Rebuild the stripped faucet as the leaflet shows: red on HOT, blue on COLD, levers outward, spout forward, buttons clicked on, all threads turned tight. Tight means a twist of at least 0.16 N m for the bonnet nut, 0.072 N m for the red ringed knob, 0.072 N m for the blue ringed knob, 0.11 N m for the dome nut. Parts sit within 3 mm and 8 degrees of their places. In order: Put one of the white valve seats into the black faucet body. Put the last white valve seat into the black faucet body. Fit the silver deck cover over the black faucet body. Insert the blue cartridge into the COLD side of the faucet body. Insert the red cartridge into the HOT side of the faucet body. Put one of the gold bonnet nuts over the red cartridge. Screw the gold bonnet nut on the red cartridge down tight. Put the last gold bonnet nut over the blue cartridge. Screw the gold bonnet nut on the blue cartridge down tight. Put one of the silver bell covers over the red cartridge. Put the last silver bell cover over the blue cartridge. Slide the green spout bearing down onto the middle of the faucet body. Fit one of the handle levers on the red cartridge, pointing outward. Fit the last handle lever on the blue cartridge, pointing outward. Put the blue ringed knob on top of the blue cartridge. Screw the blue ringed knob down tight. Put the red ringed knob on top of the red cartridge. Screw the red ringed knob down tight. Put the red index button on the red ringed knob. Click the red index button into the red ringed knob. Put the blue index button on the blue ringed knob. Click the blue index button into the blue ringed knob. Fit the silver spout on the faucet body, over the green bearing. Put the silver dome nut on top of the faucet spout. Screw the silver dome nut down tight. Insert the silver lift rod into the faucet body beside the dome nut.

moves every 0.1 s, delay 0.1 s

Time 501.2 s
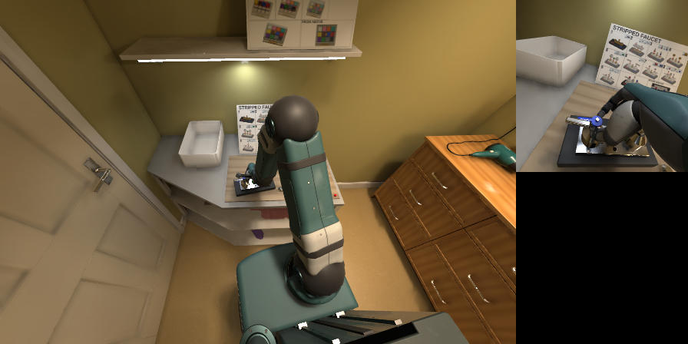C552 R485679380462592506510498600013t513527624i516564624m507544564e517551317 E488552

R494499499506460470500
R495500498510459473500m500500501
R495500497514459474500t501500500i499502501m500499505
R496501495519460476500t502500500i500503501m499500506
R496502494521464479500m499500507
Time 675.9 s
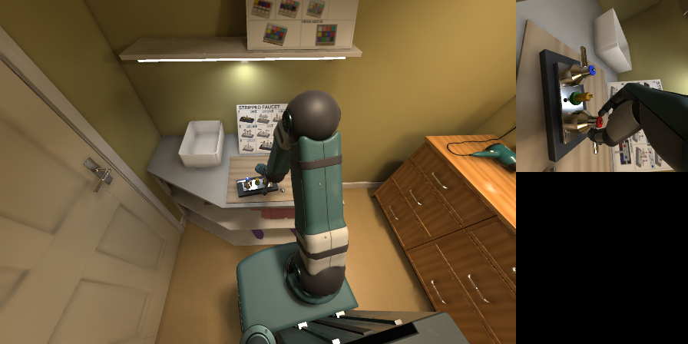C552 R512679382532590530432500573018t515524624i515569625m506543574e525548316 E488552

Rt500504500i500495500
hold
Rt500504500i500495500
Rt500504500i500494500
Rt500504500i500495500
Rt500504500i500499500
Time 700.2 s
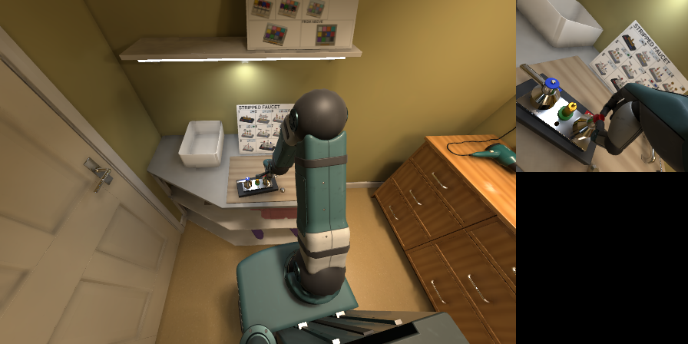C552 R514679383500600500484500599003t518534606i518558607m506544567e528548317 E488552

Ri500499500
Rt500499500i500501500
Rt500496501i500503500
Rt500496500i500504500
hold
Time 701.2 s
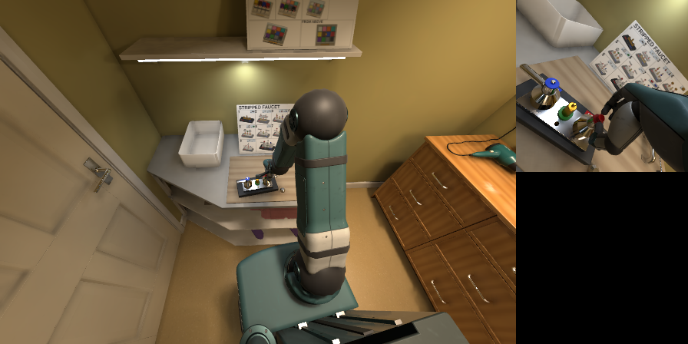C552 R514678383500600500484500599010t518529606i518564608m506544573e529547316 E488552

R499492499
hold
Rm500500501
R500500500
Rt500505500i501495500
hold
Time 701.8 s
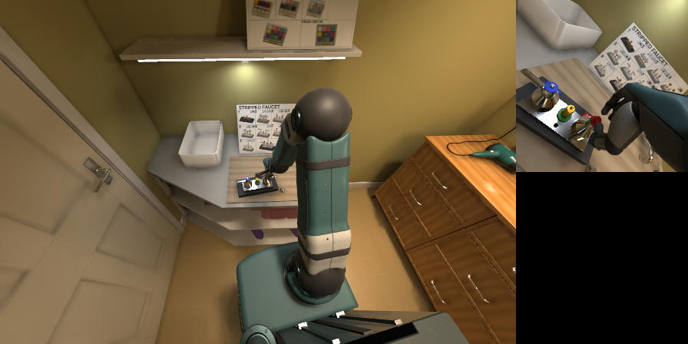C552 R514676383500600500484500599010t518529606i518564608m506543574e529546314 E488552

Ri501495500
Rt500502500i500495500
Ri500495500
Rt500502500i500495500
Rt500503500i501495500
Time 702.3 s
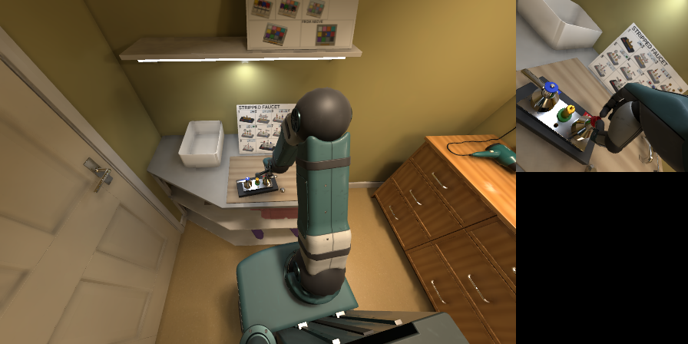C552 R514676383500600500484500599000t518535607i519556608m506543574e529546314 E488552

Rt500503500i501496500
Rt500503500
Rt500503500
R500501500t500504500
R500505500t500505500
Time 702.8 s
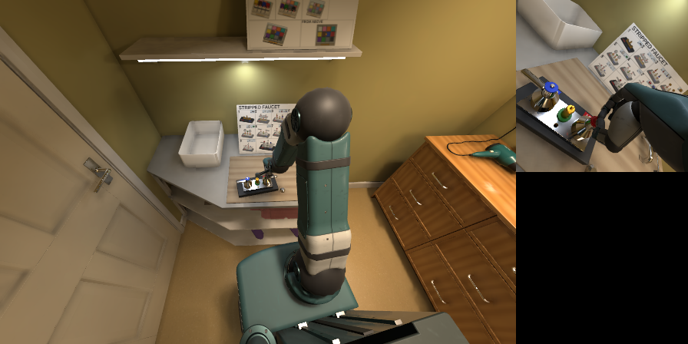C552 R514676383500600500484500599000t518539607i520552608m506543574e529546314 E488552

R500510500t500503498i500496498
R500513500t502513491i502486491m500500497
R500516500t504523482i505478482
Rt505527478i506475478m500500497
Rt506527480i506476480m500500497
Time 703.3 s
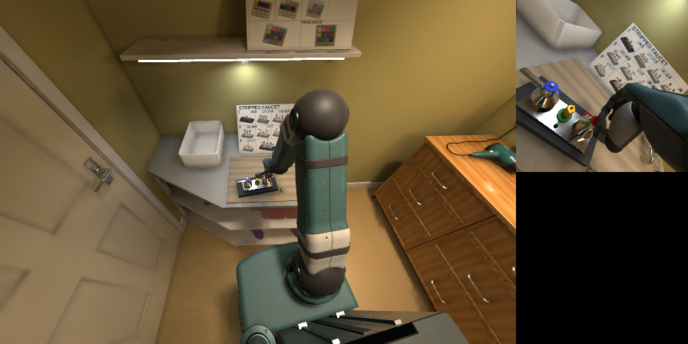C552 R513678384500600502484498599000t517540604i520550605m507543572e528547317 E488552

Rm500500497
Rm500500497
R501513498m500500497
R501505498m500500497
R501495499m500500497
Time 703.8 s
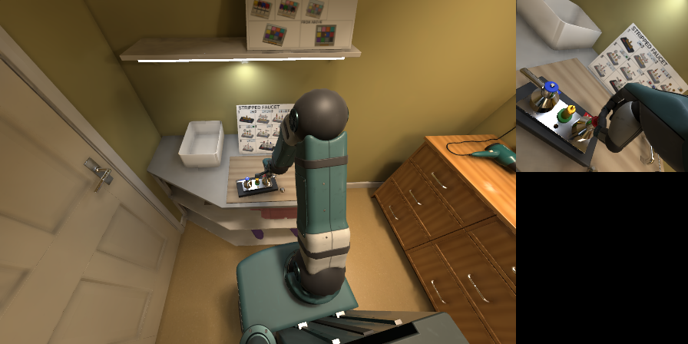C552 R513678384499600502484498599000t517541604i520551606m507544567e528547316 E488552

R501488499i506475478m500500497
R501483499t506527478i506476478
R501487499t504521485i504482485m500501499
Rt504519486i504483486
Rt504519487i504483487m500501501
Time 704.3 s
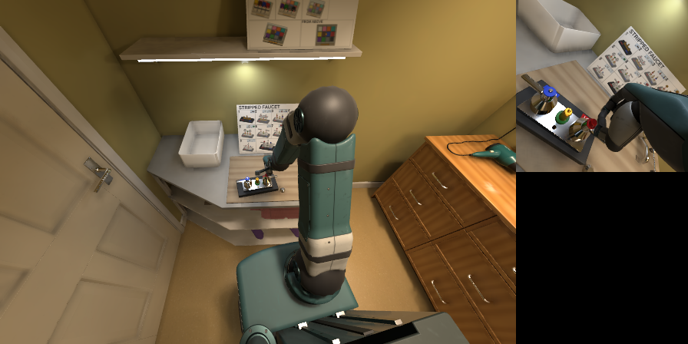C552 R513672383500600500484500599000t517541606i520550607m507544564e529544310 E488552

Rt504520485i504482485
Rt505522483i505481483m500500501
Rt504520485i504483485m500501497
Rt504517488i504485488
Rt503514489i503488490
Rt503511492i503491493m500501497
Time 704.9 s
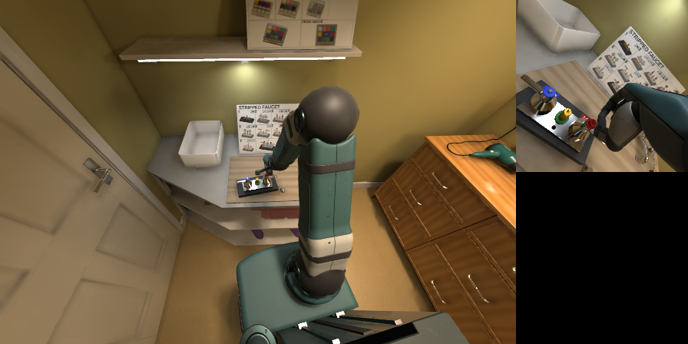C552 R514672383500600500484500599000t517541606i519550607m507546562e529544310 E488552

Rt502508493i502493494
R501500501t502506495i502495496
R509502502500502500500t501501497i501501498m500499502
R520504503500505500500t500492500i499511501m500498508
R533506505500508500500t499483502i496519502m500496511
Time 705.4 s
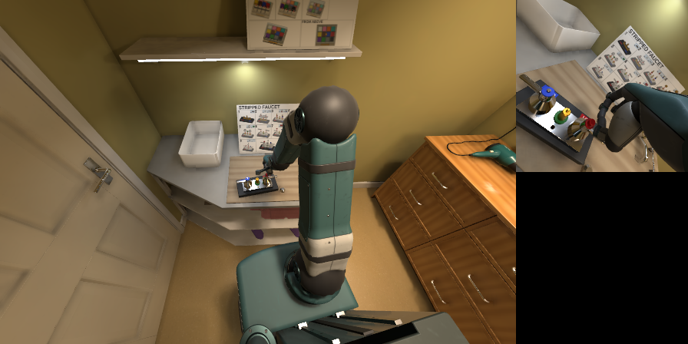C552 R516673384500600500486500599000t518540604i522551606m507546561e531544311 E488552

R543507506500510500500i497517502m500499508
R550508505500512500500i498509501m499500506
R553508502500512500500t500497500m499501505
R554508500500512499500t501500500i499500500
R554509498500512499500t500501500i499499500m500500502
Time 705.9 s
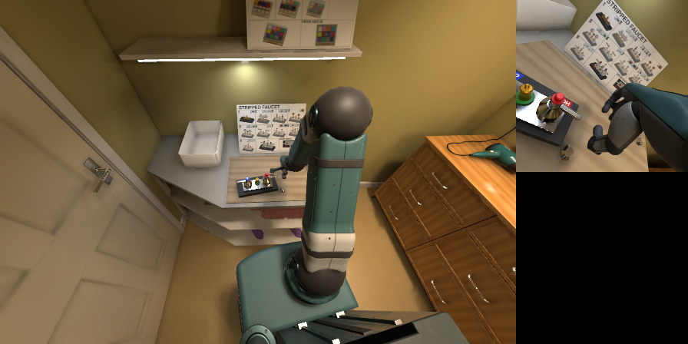C552 R539676385500600500505500600017t517524606i518569608m506544573e540546315 E488552

R554509495500513500500t500501500i500499500
R554508493500513500500t500501500i500499500
R554508490500512499500t500501500
R554509488500512499500i500499500
R553509485500512499500t500501500
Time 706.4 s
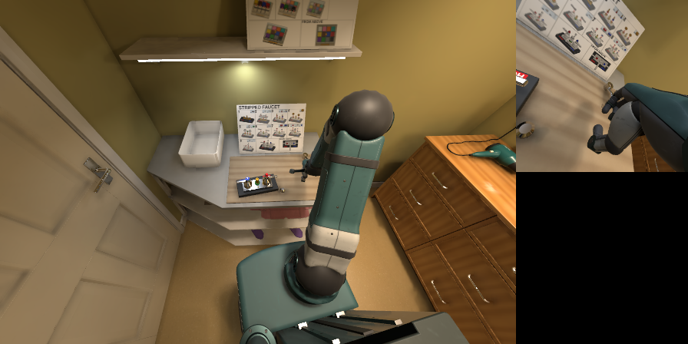C552 R563680383500600500526500597016t517525607i517568608m506544575e550549316 E488552

R552508483500513500500i500499500
R551508481500513500500
R550509479500512499500
R546512477500511499500
R542514478500511500500
